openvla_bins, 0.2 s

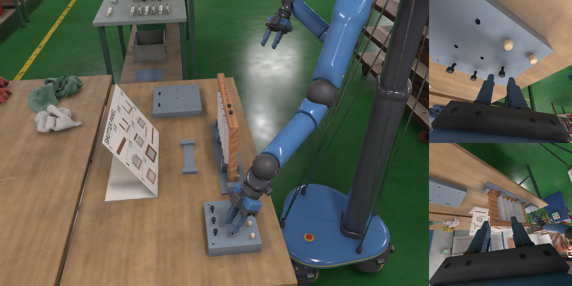R 244 -444 1696, -44 90 -6, 79 35 -50, 45. L 53 255 1178, -43 84 34, 43 52 -74, 30. Base. Camera 982, -2 -81 -59

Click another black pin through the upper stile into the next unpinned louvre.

128 128 128 128 128 128 122 128 132 131 128 128 128 82 128 128 128
